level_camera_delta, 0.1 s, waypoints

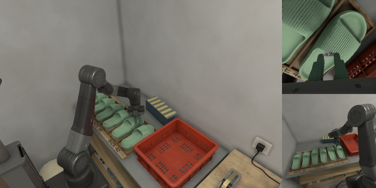R -53 893 965, 6 99 -14, 99 -8 -10, 18. Base. Camera 1034, -2 56 83, 100 3 0

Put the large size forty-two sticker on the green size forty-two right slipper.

R474509459478536515499 B500500500
